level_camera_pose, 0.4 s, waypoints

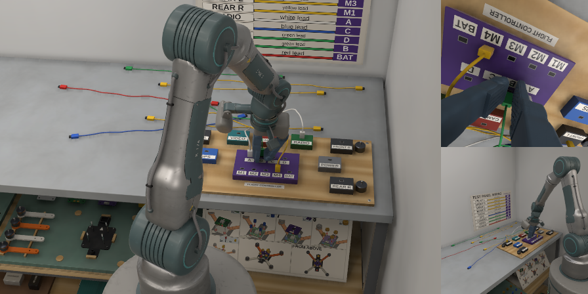R 69 1142 1298, -7 98 19, -100 -8 3, 10. Base. Camera 1964, -2 65 76, 100 3 0
R517786574493598519400492503010 B500500500

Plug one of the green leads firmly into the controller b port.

R517786575493598518400492501021
